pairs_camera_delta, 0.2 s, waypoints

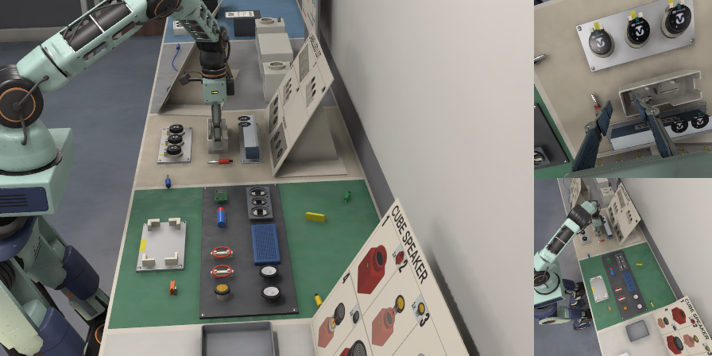R -134 -109 2036, 2 88 47, -7 -47 88, 49. Base. Camera 894, -2 -88 -47

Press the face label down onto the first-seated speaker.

position x=+0 y=-10 z=-5 | base forward=+0 left=+0 turn_left=+0.0
